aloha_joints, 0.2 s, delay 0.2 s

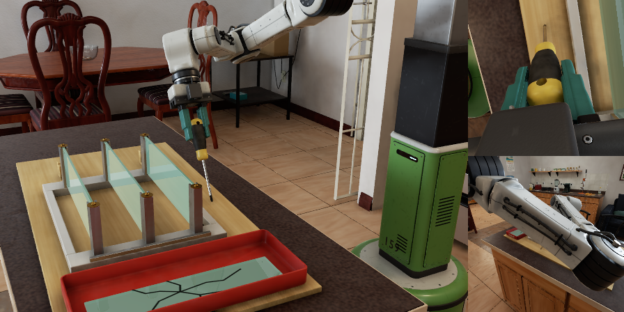R joints 85 64 -100 139 82 -80 -36, 670 -9 154, 0 49 -87, 100 0 0, 33. Torso joints 568. Base. Camera 1110 1123 551, -40 -85 -35, -90 43 1
[1.475, 1.113, -1.748, 2.423, 1.432, -1.388, -0.625, 0.35, 0.568, 0.000, 0.000, 0.000]

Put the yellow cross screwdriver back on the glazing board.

[1.495, 1.134, -1.871, 2.362, 1.267, -1.417, -0.667, 0.32, 0.568, 0.000, 0.000, 0.000]
